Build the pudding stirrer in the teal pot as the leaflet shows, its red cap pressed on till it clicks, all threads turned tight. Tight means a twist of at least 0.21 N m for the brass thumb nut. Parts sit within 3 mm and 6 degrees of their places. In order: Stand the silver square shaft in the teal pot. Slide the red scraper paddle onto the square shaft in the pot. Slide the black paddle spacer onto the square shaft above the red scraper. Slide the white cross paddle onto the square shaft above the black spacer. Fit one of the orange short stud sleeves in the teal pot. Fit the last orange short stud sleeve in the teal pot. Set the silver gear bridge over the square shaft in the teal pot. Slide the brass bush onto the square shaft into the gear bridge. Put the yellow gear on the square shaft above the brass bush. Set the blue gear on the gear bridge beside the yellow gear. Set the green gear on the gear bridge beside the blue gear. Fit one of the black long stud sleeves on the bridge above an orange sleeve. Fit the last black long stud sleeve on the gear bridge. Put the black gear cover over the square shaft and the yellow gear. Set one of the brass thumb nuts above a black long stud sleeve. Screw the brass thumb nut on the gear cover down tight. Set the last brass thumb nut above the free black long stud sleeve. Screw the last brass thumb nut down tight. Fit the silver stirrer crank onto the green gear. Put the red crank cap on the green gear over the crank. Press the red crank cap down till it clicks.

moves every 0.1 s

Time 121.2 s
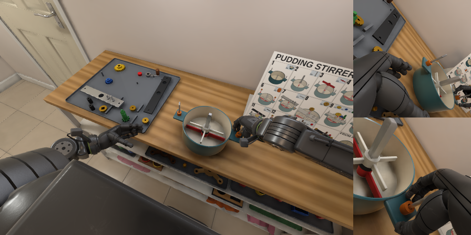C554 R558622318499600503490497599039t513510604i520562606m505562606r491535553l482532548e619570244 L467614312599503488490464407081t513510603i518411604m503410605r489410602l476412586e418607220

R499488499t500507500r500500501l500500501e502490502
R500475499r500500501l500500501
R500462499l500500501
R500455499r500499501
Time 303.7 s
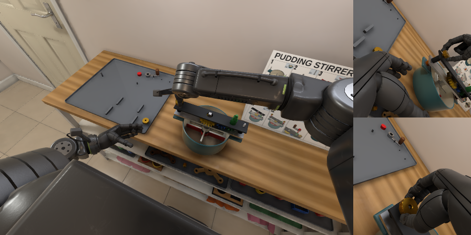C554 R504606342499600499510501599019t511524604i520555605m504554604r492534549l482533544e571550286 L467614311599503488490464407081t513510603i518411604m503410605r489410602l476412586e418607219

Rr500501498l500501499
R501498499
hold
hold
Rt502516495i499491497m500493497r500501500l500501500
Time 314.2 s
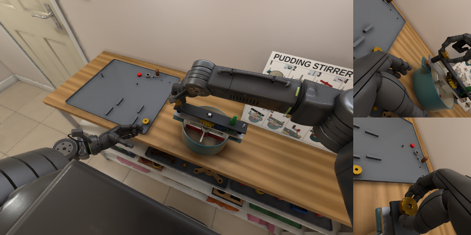C554 R504607341502600498440503580030t512519604i521561605m506562605r492534550l482533545e580554283 L467615312599503488490464407081t513510603i518411604m503410605r489410602l476412586e417607220

R499497499501430502500t500497500i499503499m500501500r500500504l500500505
R499498500501430503500t501506500i499500500m500493500r500500505
R499498500501429503500t501506500i499500500m500489500
R499498499501442503500t500505500i500501500m500495500e466510510
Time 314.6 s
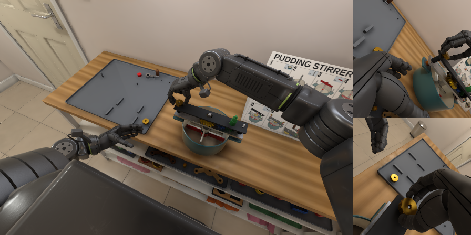C554 R504606342502600499402502520025t513522604i520562605m506557606r492534555l482533550e576560283 L467615312599503488490464407081t513510603i518411604m503410605r489410602l476412586e418607219

R499498498501464503500m500502500
Rt500511497i500494499m499496498r500500499l501500499
R500499498500497500500t501522493i499488498m499490496r500500498l501500498
R500499499500516499500t502529488i499485497m499486494r500500497
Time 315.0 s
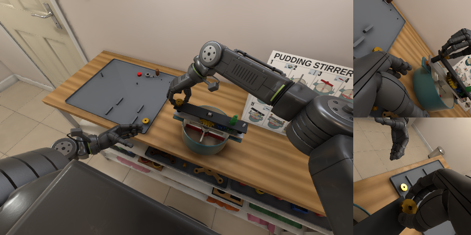C554 R504606341500600499400500499020t514523604i519555604m505556605r492534554l482533549e570560285 L467614311599503488490464407081t513510603i518411604m503410605r489410602l476412586e417607219

R500499500500540499500i499490497l500500498
R500499500501558499500t502528488m500485494r500500498l500500498
R500499499501566500500r500500498
R500499499501567501500t500527489r500500498l501501498e512481497 Le500500502
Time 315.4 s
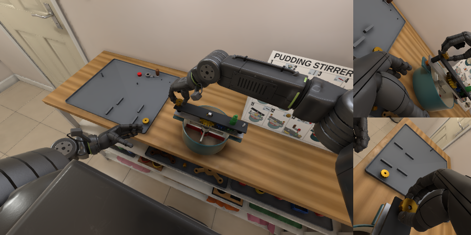C554 R504606342502600498420502561019t515524604i520555604m506556605r492534551l482533546e579554283 L467614312599503488490464407081t513510603i518411604m503410605r489410602l476412586e417607220

R500499499501568501500r500500498
R500499499501571501500
R501499500501572500500r500501498l500500498e469507510
R501498500502562500500t500516495i499495499m499491497r500500499l500500499
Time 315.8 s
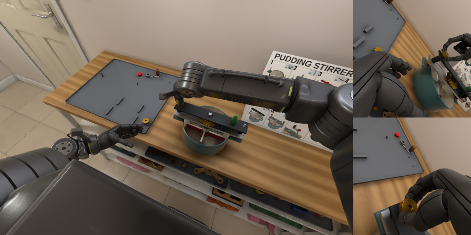C554 R504606342500600498491502600019t514524604i520555604m506556605r492534549l482534544e576552285 L467615312599503488490464407081t513510603i518411604m503410605r489410602l476412586e418607220

R501498499501538500500t500502500i500499500m500499500r500500501l500500501
R501499499501506500500t500499500i500501500m500501500
R502500499500470500500t500499500i500502500m500502500
R501500498500446501500t500499499i500503500m500502500e532499490
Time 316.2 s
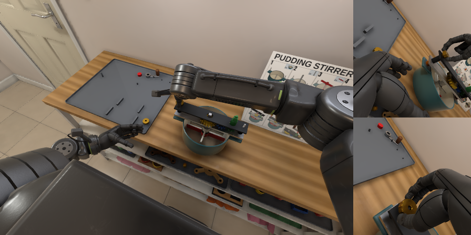C554 R504606342500600498493501600024t515521605i520557604m506558605r492534550l482534545e573555285 L467615312599503488490464407081t513510603i518411604m503410605r489410602l476412586e418607220

R501499498500433501500t500499499i500503500m500503500
R500498498501429501500t499494500i500506501m500505500r500500502l500500501
R500498499501429501500t499494500i500508501m500505500l500499502
R499498500501430502500t498504500i500498501m499495500r500500505l500499504
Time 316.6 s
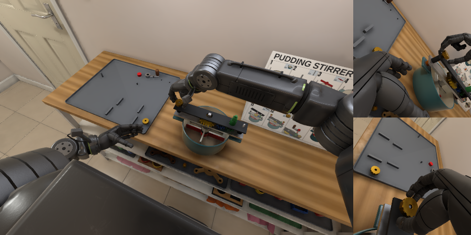C554 R504606341502600498422503562035t514516604i520564605m506563605r492534552l482533547e580556282 L467615312599503488490464407081t513510603i518411604m503410605r489410602l476412586e417607220

R499498500501430503500t499505500i500489500
R499498499500437503500t499505500m500495500e465510510
R499498498501457503500t500504500i500494500m500500499
R500498498501479502500i499499499m500498499
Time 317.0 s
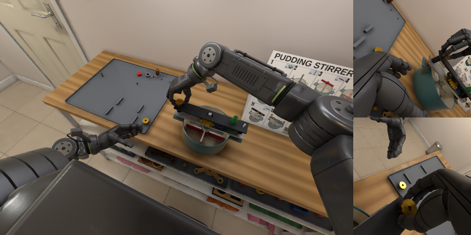C554 R504606341500600499400500501023t514520605i520555606m505557605r492534556l482533550e572560285 L467614311599503488490464407081t513510603i518411604m503410605r489410602l476412586e418607219

Rt500515496i499494498m500493498r500500498l500500499
R501499499500509500500t501526490i498490496m499488496l500500498
R501499500500533499500t502529488i498487496m499487495r500500497l501500498
R500499500500554499500t501528488i498486495m499486494l501500498
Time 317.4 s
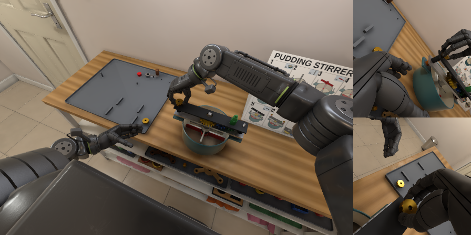C554 R504606342501600498402501519019t514524604i520554605m505555604r492534553l482533548e573559285 L467614312599503488490464407081t513510603i518411604m503410605r489410602l476412586e417607220

R500499500501564499500r500500498l501500498e529473492
R500499499501566500500t501527489r500500498l500500498e518483494
R501499499501568501500r500500498l500500498e502493500
R501499500501571501500
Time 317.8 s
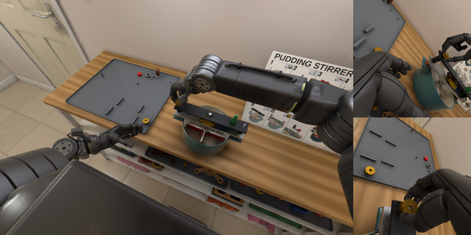C554 R504606342501600497445502583018t513524604i520553605m504555604r492534551l482533545e580554283 L467615312599503488490464407081t513510603i518411604m503410605r489410602l476412586e418607220

R502498500501572501500r499500498l500500498
R502498499502567500500e463494512
R502498499502547500500
Rt501527489r500501498l500501499
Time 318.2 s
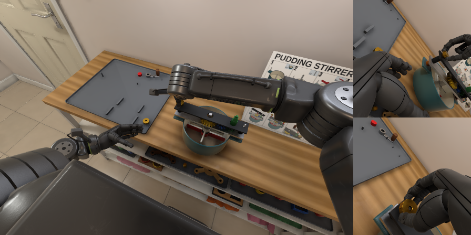C554 R504606342499600499512501599018t513523604i520553605m504555604r491534549l482533544e572553286 L467615311599503488490464407081t513510603i518411604m503410605r489410602l476412586e418607219

hold
Rt500525490i498488496m500487495
Rt500527489i498487496m500486495r500501499l500501499
Rt500520493i498491497m500490496l500501500
R503499498t500506499i499497499m500497499l500500501
R503499498499492500500t500499500i500501500m500500499r500499501l500499501
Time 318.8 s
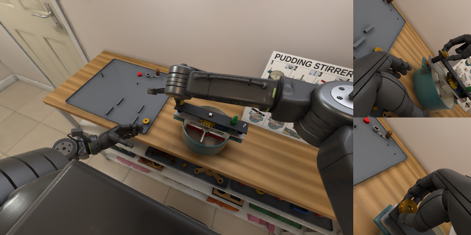C554 R504606342499600500516500599020t514523604i520554605m505555605r492535547l482535543e570553286 L467615311599503488490464407081t513510603i518411604m503410605r489410602l476412586e418607219

R502500498499472500500t500499500i500501500m500501500l500499500e519497495
R501500498499450500500t499499500i500501500m500502500
R501500497500435501500t499499500i500502500m500503500
R500498497500429501500t499494500i500505500m500506500r500500501l501500501
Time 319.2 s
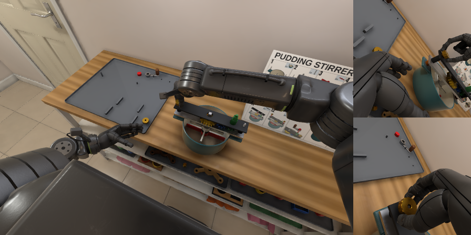C554 R504605342501600498470503595025t514521605i521558606m505558605r492534548l481534543e577551284 L467614311599503488490464407081t513510603i518411604m503410605r489410602l476412586e417606219

R499498498501428502500i499506499m500506500r500500502l501499503
R499497500501429502500t499505500i499499500m501501501r500500507l501499507
R499498500501430503500t499507500i499500500m501501500
R499498499501433504500i500501500e467517509
